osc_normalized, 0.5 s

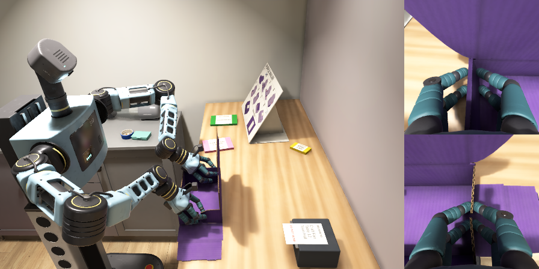R 495 -116 881, 58 3 -81, 6 -100 0, 0, tips 19 -5 129, 19 7 130, -19 6 130, -19 -6 130. L 527 104 893, 76 8 -64, 8 -100 -2, 12, tips 18 15 128, 19 -13 128, -19 -13 128, -19 20 130. Base. Camera 643 -847 1643, -13 85 -51, 99 9 -9

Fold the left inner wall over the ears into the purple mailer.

[0.000, 0.000, 0.000, 0.000, 0.000, 0.000, 1.00, -0.005, 0.013, -0.010, 0.000, -0.013, -0.016, 0.000, -0.013, -0.010, 0.000, 0.013, -0.016, 0.002, -0.002, -0.020, 0.000, 0.000, 0.000, 0.78, 0.003, 0.000, 0.019, 0.000, -0.002, 0.020, 0.000, 0.001, 0.018, 0.000, 0.036, 0.018, 0.000, 0.000, 0.000]
